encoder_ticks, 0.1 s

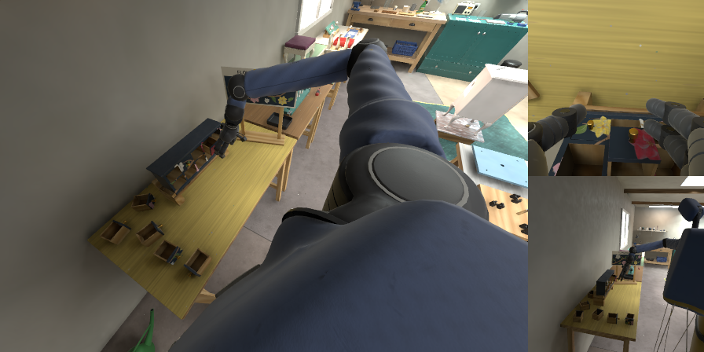R joints 86 66 -100 114 -60 -17 26, 737 -396 206, 34 10 -94, -29 96 0, 77, tips 0 -51 177, 15 49 178, -15 49 178. Torso joints 910. Base. Camera 108 -61 867, 43 -42 -80, -70 -71 0
3022,2800,913,3343,1371,1851,2349,77,0,-51,177,15,49,178,-15,49,178,910,0,0,2048

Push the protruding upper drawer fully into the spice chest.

3017,2805,916,3318,1377,1864,2321,78,0,-51,177,15,49,178,-15,50,178,909,0,0,2048
